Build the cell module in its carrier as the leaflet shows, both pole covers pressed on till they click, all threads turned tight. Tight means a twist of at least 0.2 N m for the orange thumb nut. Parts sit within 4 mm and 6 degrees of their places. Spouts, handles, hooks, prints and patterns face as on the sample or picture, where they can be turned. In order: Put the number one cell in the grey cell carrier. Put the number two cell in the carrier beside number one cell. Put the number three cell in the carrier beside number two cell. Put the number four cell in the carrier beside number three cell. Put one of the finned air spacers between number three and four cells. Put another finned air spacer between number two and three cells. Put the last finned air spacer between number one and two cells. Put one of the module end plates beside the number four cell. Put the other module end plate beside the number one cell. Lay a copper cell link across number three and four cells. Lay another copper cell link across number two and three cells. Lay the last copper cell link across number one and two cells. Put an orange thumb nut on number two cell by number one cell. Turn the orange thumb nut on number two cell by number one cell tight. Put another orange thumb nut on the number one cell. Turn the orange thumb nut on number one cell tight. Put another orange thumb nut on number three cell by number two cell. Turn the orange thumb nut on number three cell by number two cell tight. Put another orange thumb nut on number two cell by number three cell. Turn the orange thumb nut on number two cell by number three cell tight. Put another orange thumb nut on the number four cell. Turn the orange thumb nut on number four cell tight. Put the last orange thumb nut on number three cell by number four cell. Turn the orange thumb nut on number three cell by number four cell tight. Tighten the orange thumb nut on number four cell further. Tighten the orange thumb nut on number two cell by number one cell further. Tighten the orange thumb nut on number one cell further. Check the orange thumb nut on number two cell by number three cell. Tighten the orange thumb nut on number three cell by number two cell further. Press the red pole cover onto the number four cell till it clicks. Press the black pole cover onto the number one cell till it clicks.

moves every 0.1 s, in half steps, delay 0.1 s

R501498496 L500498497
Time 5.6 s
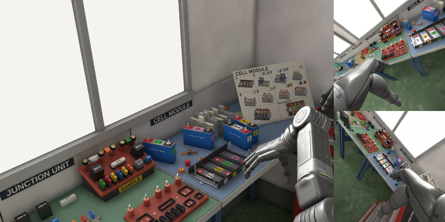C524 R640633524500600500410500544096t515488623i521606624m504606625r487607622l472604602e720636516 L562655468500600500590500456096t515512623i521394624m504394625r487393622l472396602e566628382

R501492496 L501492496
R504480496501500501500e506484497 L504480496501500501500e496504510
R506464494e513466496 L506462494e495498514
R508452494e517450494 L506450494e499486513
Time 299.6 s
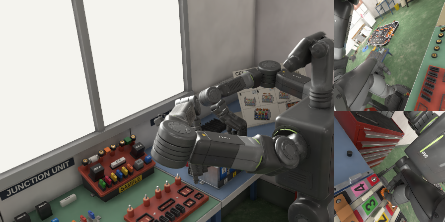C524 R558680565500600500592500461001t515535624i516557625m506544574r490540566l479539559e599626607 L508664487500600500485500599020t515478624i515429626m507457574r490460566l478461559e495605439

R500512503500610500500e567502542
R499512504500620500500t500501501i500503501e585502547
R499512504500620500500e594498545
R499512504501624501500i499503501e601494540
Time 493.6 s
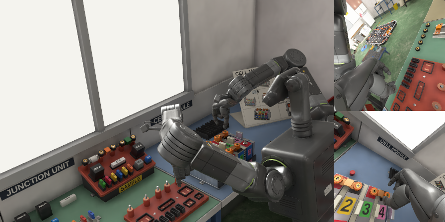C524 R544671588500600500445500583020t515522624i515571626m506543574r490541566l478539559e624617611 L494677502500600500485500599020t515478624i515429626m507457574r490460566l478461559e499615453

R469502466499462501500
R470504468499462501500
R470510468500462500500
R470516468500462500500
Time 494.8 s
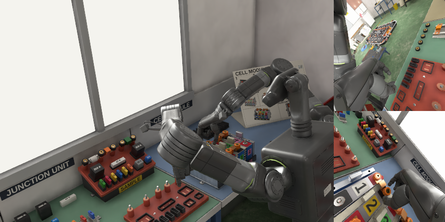C524 R529683574500600501408500539020t515522624i515571626m506543574r490541566l478539559e613628614 L494677502500600500485500599020t515478624i515429626m507457574r490460566l478461559e499615453

hold
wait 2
R503496503
hold
hold
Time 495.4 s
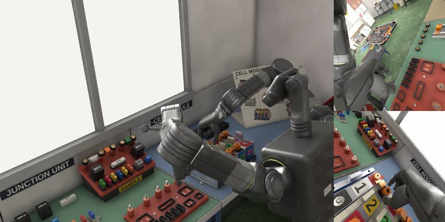C524 R529683574500600501408500539020t515522624i515571626m506543574r490541566l478539559e614628615 L494677502500600500485500599020t515478624i515429626m507457574r490460566l478461559e499615453

hold
R503498500499506501500t500502501i500496500
R506498500499510501500t500504501i500494500
R506498500500508500500t500504500i500494500
Rt500506500i500494500
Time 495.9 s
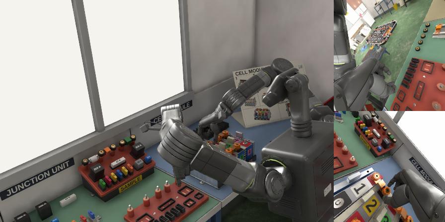C524 R529683574499600500410500543015t515525625i515567626m506543574r490541566l478539559e614627614 L494677502500600500485500599020t515478624i515429626m507457574r490460566l478461559e499615453

Rt500506500i500494500
Ri500499500
Rt502516495i503482494m500500499r500500499l501500499
R503500500t504532487i507467485m500500497r500500497l501500497
Rt506543477i510457474
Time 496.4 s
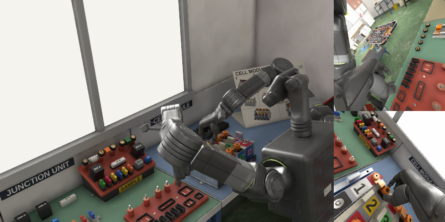C524 R529683574500600500410500543009t515529625i515564626m506543574r490541565l479539559e613627614 L495677502500600500485500599020t515478624i515429626m507457574r490460566l478461559e499615453

Ri509458475m500500497r500500497l501500497
Rt507543477i510457475m500500497r500500497
R501498499500508500500m500500497r500500497l500500498
R501498499500522500500m500500497r500500497l500500498
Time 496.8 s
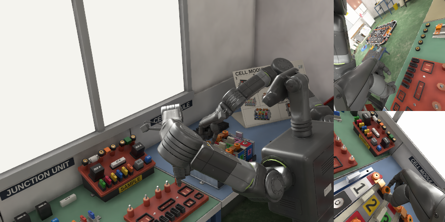C524 R530683574500600500410500543007t514531624i515564625m507544570r490540561l479539555e613627614 L495677502500600500485500599020t515478624i515429626m507457574r490460566l478461559e499615453

R501498499500534500500
R501498499500538500500t508541478m500500497r500501497l500501498
R500498500500538500500e476478473
R501498501500538500500t511541478m500500497l500501498
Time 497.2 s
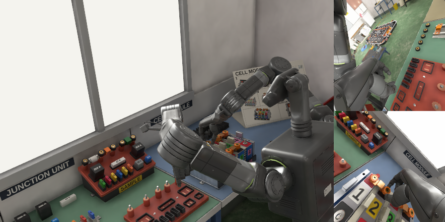C524 R530683574500600500422500562007t510531624i515563625m507544566r490541558l479540553e610625611 L494677501500600500485500599020t515478624i515429626m507457574r490460566l478461559e499615453

R503498500500538500500m500500497r499501498l500501499
R503498500500538500500
R503498500500532500500t514541478m500501499r499501499l500501499
R503498503500524500500
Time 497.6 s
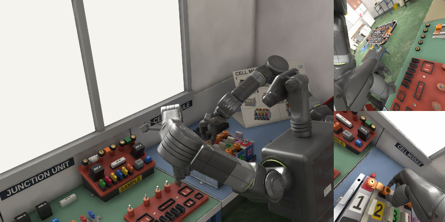C524 R529683574500600500440500580007t508532623i516563625m507544563r490542556l478541551e605621606 L494677502500600500485500599020t515478624i515429626m507457574r490460566l478461559e499615453

R503498503500516500500
R504498501500514500500t515542477r500501500
R504498501500512500500
R503498503500512500500
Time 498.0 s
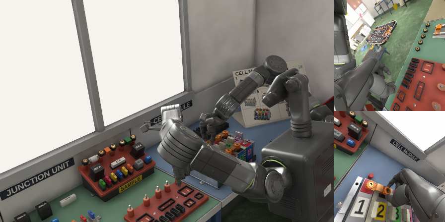C524 R529683574499600500450499586008t509531624i516563625m507545563r490543556l478542551e602620603 L494677501500600500485500599020t515478624i515429626m507457574r490460566l478461559e499615453

R503498503499512499500
R504498501499514499500t516542477
R504498501501514499500
R504498501501514499500
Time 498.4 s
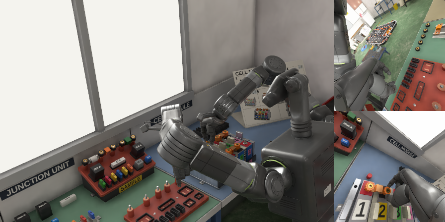C524 R529683574500600500457500590008t510531624i516563625m507545563r490543556l478542551e601620602 L494677502500600500485500599020t515478624i515429626m507457574r490460566l478461559e499615453

R503498503500512500500e492492488
R503498503500514500500
R504498501500514500500t516543477i509458476
R503498503500514500500
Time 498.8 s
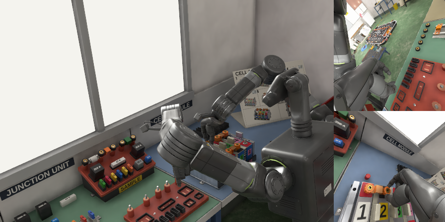C524 R529683574500600500465500594008t510531624i516563625m507545563r490543556l478542551e599619600 L495677501500600500485500599020t515478624i515429626m507457574r490460566l478461559e499615453

R503498503500512500500t517543476
R504498501500514500500
R503498500500496500500
hold
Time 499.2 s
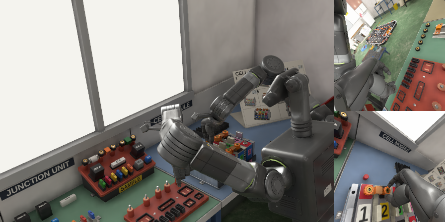C524 R530683574500600500472499596008t511531624i516563625m507545563r490543556l478542551e598618598 L494677502500600500485500599020t515478624i515429626m507457574r490460566l478461559e499615453

hold
hold
hold
R503498500500524500500
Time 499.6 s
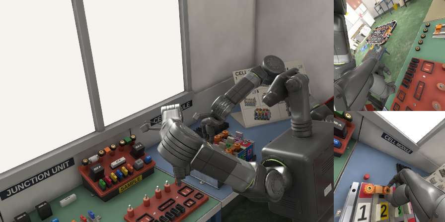C524 R530683574500600500467500594008t512531624i516563625m507545563r490543556l478542551e598619599 L495677502500600500485500599020t515478624i515429626m507457574r490460566l478461559e499615453

R503498500500540500500t516543476
R501498499500534500500
hold
hold
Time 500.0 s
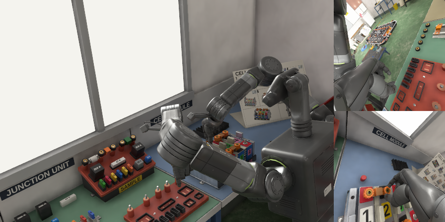C524 R529683574500600501485499599008t512531624i516563625m507545563r490543556l478542551e595619596 L494677501500600500485500599020t515478624i515429626m507457574r490460566l478461559e499615453

Rt517543475
hold
Rt510524491i503477491 L503498500500492500500
Rt500499500i500499500 L501498499500476500500
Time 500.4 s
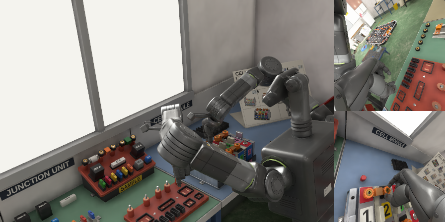C524 R530683574500600500485500599008t512531624i516564625m507545563r490543556l478542551e595619596 L495677502500600500484500599020t515478624i515429626m507457574r490460566l478461559e499615453

R503498500i500501500 L501498499500462500500e490516493
Rt501499500i501502500 L501498499500458500500
R503498500500502500500t501499500i500502500 L501498499500458500500e485522489
Rt501498500i500502500 L503496500501458501500
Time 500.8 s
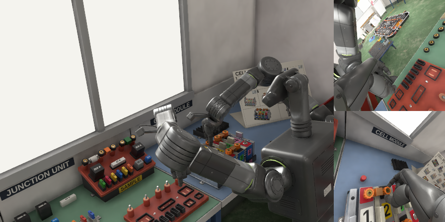C524 R529683574500600500486500599012t512528624i516566626m507545563r490543556l478542551e595619596 L494677501500600500461500592020t515478624i515429626m507457574r490460566l478461559e497617453

R503486500t502492500i500507500m500499504r500498503l500499503 L503498500500458500500e484528485
R503464500500498500500t503494500i500505500m500500506r500497504 L503498500500460500500e484532482
R500450497500490500500t502497500i499502500m500500506r500498506l501498506 L501498499500460500500e482538478
R497454494500478500500m499500506r500500504l501499504 L504498498500458500500e483538477
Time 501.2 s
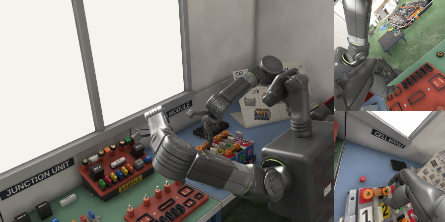C524 R529679574500600500485500599021t514521624i516572626m507544568r490540560l478540553e595618595 L494677501500600500436500577020t515478624i515429626m507457574r490460566l478461559e495622450

R492468490500466500500t501501500i500499500m499499505r500500502l500500503 L503498500500458500500e482544478
R491478489500462500500r500500502l500500502 L503498500500458500500e483546477
R491488489499460501500m500500502r500500502 L501498499500458500500e486546477
R491490489499462501500r500500502 L501498499500458500500e487546475
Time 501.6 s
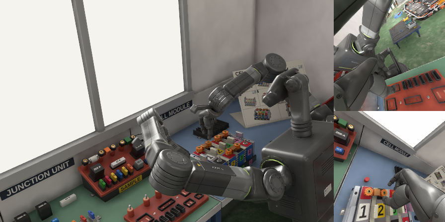C524 R527673572500600500464500593020t515522624i515571626m506543573r490540564l478540558e599616596 L494677501500600500417500555020t515478624i515429626m507457574r490460566l478461559e491630445

R491494489500462500500r500500502l501500501 L503498500500458500500e489550474
R491494489500462500500 L503496500500460500500e492544476
R491500489500462500500 L501498499500460500500e495544476
R491500489499460501500l500500501 L503496500500458500500
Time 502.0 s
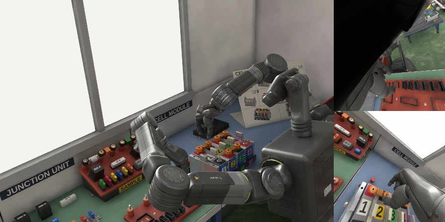C524 R525672570500600500440500580020t515522624i515571626m506543574r490540566l479539559e601617600 L494677501500600500404500529020t515478624i515429626m507457574r490460566l478461559e489639440

R491502489499460501500e510514519 L503498500500466500500
R491500489499462501500
R492502490501464501500
R491506489500462500500
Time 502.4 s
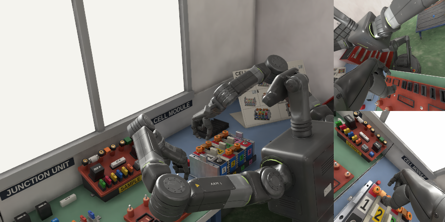C524 R522673567500600500421500561020t515522624i515571626m506543574r490540566l479539560e603620604 L494676501500600500401500511020t515478624i515429626m507457574r490460566l478461559e489644436

R491508489500460500500
R491510489499462501500 L503498500
R491514489499462501500
R491520489500462500500
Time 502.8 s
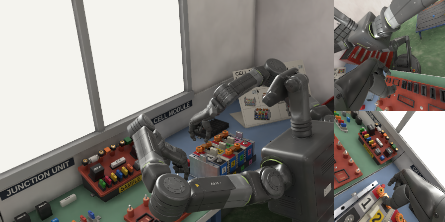C524 R520675565500600500407500538020t515522624i515571626m506543574r490540566l479539560e604625608 L494677501500600500401500511020t515478624i515429626m507457574r490460566l478461559e489644437

R494528492500468500500e499526516
R497538494500480500500
R500534497499492501500
R501518499
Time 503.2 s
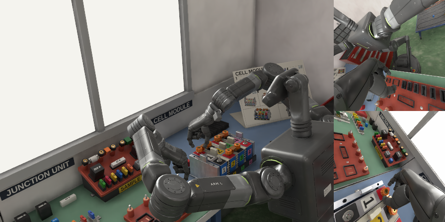C524 R518682564501600500402501520020t515522624i515571626m506543574r490540566l479539560e603631611 L494677501500600500401500511020t515478624i515429626m507457574r490460566l478461559e489644436

hold
R504498498500500500500
hold
R503498500t500502500i500496499
R503498503500506500500t500504500i500494499
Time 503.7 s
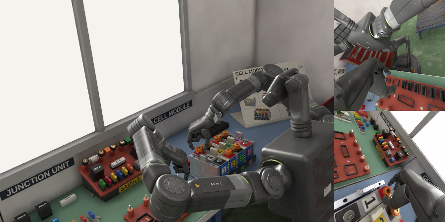C524 R518683564500600500402500519020t515522624i515571626m506543574r490540566l479539560e603632612 L494677501500600500401500511020t515478624i515429626m507457574r490460566l478461559e489644436

R504498504500514500500t500504500i500495500
Rt500504500
Rt500504500i500497500
Rt500501500i500495500
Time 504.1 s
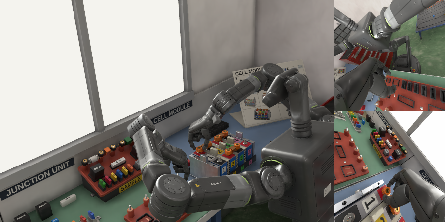C524 R518683564500600500403500525012t515527624i515566625m506543574r490540566l479539560e602631611 L494677501500600500401500511020t515478624i515429626m507457574r490460566l478461559e489644436

Ri500499500
Rt501517495i502484494m500500499r500500499l500500499
Rt503533487i505469486m500500497r500500497l500500497
Rt505543478i508460477l501500497
Rm500500497r500500497
Rm500500497r500500497l501501498
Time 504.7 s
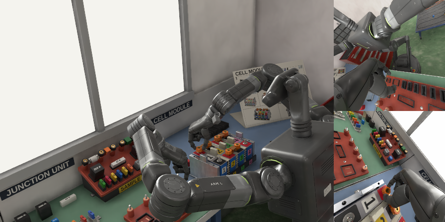C524 R518683564500600500403500525009t515529624i516563625m506543571r490540563l479539557e602631611 L494677501500600500401500511020t515478624i515429626m507457574r490460566l478461559e489644436

Ri508460477m500500497l501500498
R501496501500504500500m500500497r500500497l500500498
R501496501500516500500m500500497l500500498
R503496500500530500500m500500497r500501497l500500498
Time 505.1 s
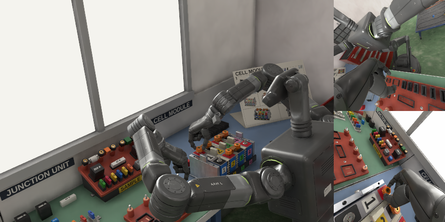C524 R518683564500600500403500526008t515530624i516563625m506544568r490540560l479540555e602631611 L494677501500600500401500511020t515478624i515429626m507457574r490460566l478461559e489644436

R503496500501538501500
R501498501501540501500m500501497r500501498l500501498
R503496503500540500500e480478471
R503496503500540500500t511541479r500501499
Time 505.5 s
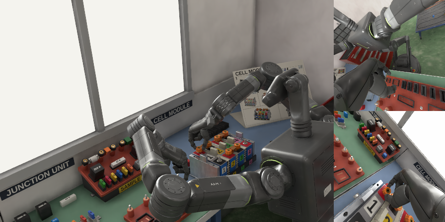C524 R518683564500600500412500547008t511530623i516563625m506544564r490541558l479540553e599628607 L494677501500600500401500511020t515478624i515429626m507457574r490460566l478461559e489644436

R503496503500540500500
R503496503501540499500
R503496503501540499500t513541479r499501499l500501499
R503496503500540500500
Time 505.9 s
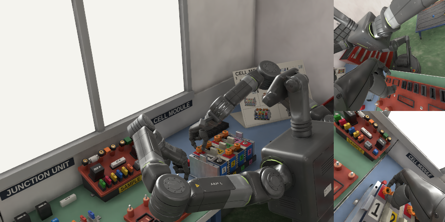C524 R518683564500600500428500569008t511530623i516563625m506545563r490542557l478541552e595625601 L494677501500600500401500511020t515478624i515429626m507457574r490460566l478461559e489644437

R503496503500540500500e477488466
R504498501500540500500
R503496500500540500500e470506473
R504496501500540500500e469516480
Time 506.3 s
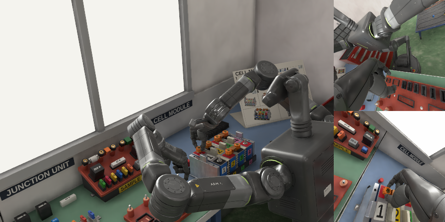C524 R518683564500600500449500586008t511530623i516563625m506545563r489543556l478542551e590623595 L494677501500600500401500511020t515478624i515429626m507457574r490460566l478461559e489644437

R504498501500530500500
R504498501500520500500t515541478i508461478r500501500
R504496501500514500500
R504496501500514500500
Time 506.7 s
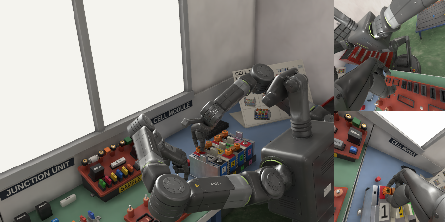C524 R518683564499600500468500595008t510530623i517563625m506545563r490543556l478542551e586625592 L494677501500600500401500511020t515478624i515429626m507457574r490460566l478461559e489644437

R504496501500514497500
R504496501500514497500
Rt516542478
R504496501500504500500
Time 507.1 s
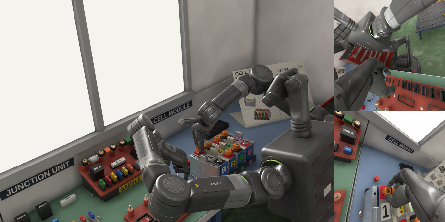C524 R518683564500600500477500597008t510530623i516563625m506545563r490543556l478542551e584625590 L494677501500600500401500511020t515478624i515429626m507457574r490460566l478461559e489644437

hold
hold
Rt509523492i503479492
Rt499500500i500499500
Rt500499500i500501500
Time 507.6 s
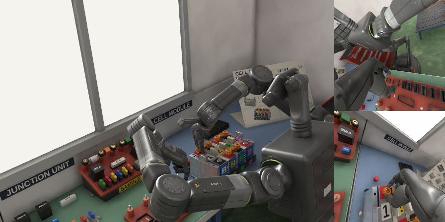C524 R518683564500600500478500598009t510529624i516563625m506545563r490543556l478542551e584625590 L494677501500600500401500511020t515478624i515429626m507457574r490460566l478461559e489644437

Rt501499500i500502500
Rt501499500i500502500
Rt501499500i500502500
Rt502494500i499506500m500499504r500498503l500499503
Rt503495500i499506500m500500506r500499503
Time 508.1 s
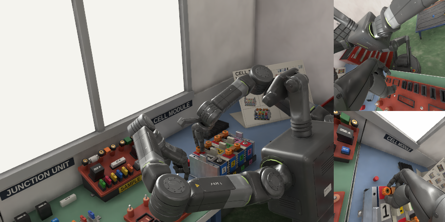C524 R519683564500600500479500598014t510526624i516566625m506545563r490543556l478542551e584625590 L494677501500600500401500511020t515478624i515429626m507457574r490460566l478461559e489644437

Rt503497500i499503500m500500506r500498506l501498506
Rt503500500m500500506r500499504l501499503
Rm500499505l500500503
Rr500500502l500500502
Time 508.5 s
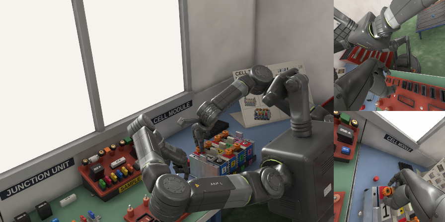C524 R518683564500600500479500598020t513522624i515571625m506544570r490541562l478540556e584625590 L494677501500600500401500511020t515478624i515429626m507457574r490460566l478461559e489644437

Rm500500502r500500502
Rr500500502
R503486500r500500502l501500501
R504460498500498500500
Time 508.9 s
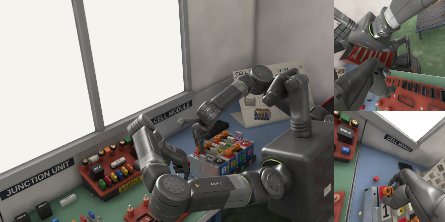C524 R518683564500600500479500598020t515522624i515571625m506543574r490541564l478540558e584625590 L494677501500600500401500511020t515478624i515429626m507457574r490460566l478461559e489644437

R511444497499490501500
R525442493500476500500r500499501l500499501
R535456491500466500500
R538468491501462501500
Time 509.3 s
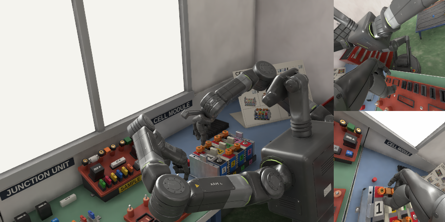C524 R521673563500600500468500595020t515522624i515571625m506543574r490540566l478539559e588621591 L494677501500600500401500511020t515478624i515429626m507457574r490460566l478461559e489644437

R536482490500462500500
R536488490500460500500
R538494488500460500500
R538496488500460500500
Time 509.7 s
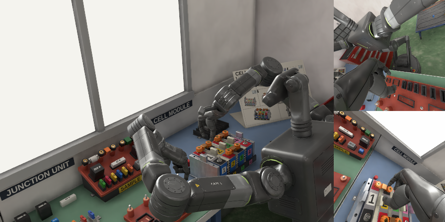C524 R528670561500600500444500583020t515522624i515571625m506543574r490540566l478539560e596620597 L494677501500600500401500511020t515478624i515429626m507457574r490460566l478461559e489644437

R538500488500460500500e534508534
R536502490499460499500e536508532
R538504488497460500500
R538506488500462500500
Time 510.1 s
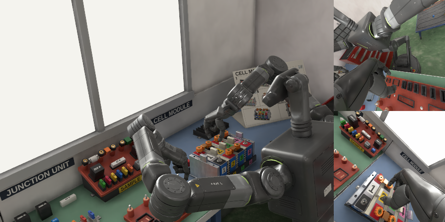C524 R535670559500600500423500564020t515522624i515571625m506543574r490540566l478539560e603621604 L494677501500600500401500511020t515478624i515429626m507457574r490460566l478461559e489644437

R539510489500462500500
R536514490500460500500
R536520490499460501500
R536528490500460500500
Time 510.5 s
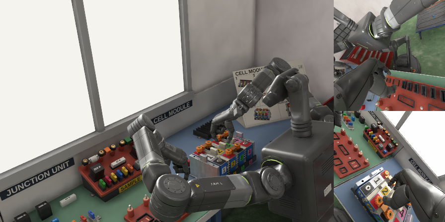C524 R542673556500600500409500541020t515522624i515571625m506543574r490540566l478539560e609625611 L494677501500600500401500511020t515478624i515429626m507457574r490460566l478461559e489644436

R532538491499468499500
R519546493499480499500
R511540497
R504522498500498500500
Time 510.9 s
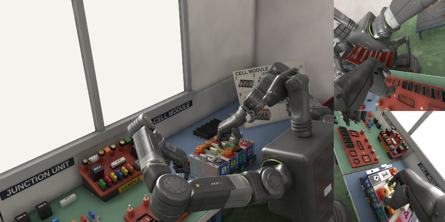C524 R547681555500600500403500522020t515522624i515571625m506543574r490540566l478539560e613633617 L494677501500600500401500511020t515478624i515429626m507457574r490460566l478461559e489644436

hold
R503498500
hold
Rt501502500i500498500
R503498503500502500500t501504500i500496500
hold
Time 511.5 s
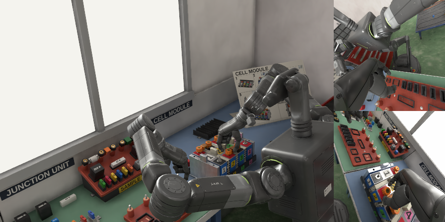C524 R547683555500600500402500522019t515523624i515570625m506543574r490540566l478539560e613634618 L494677501500600500401500511020t515478624i515429626m507457574r490460566l478461559e489644436

R504498501500502500500t500503500i500496500
Rt500503500i500496500
R503498500i500496500
Rt500503500i500501500
